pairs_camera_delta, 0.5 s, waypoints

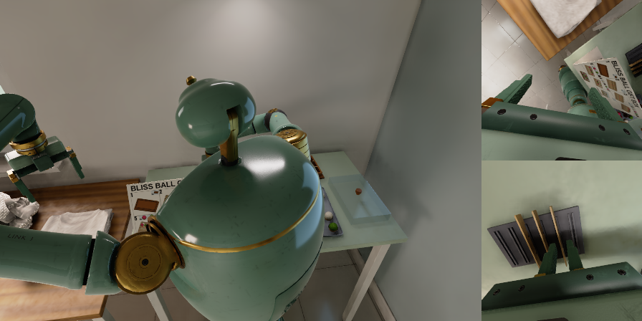R -117 77 1264, 5 79 60, 99 -11 6, 20. L -488 64 699, 3 79 61, 69 -46 56, 110. Base. Camera 891, -3 -79 -61

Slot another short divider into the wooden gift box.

R: position x=-4 y=+3 z=+1 rotation rx=+0.1 ry=-0.2 rz=+0.2 | L: position x=+1 y=+0 z=+0 | base forward=+0 left=+0 turn_left=+0.0
